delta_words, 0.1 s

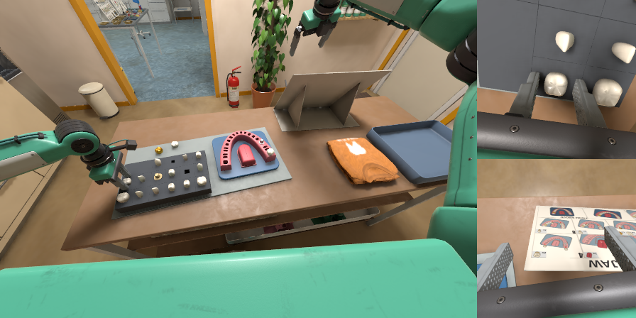R 260 209 707, 2 91 42, 95 -15 28, 110. L -397 485 288, 1 100 0, 25 0 -97, 41. Base. Camera 550, 0 78 62, 100 0 0

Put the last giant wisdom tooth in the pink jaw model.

R right 0 L down 5 tipaway 0 B500500500
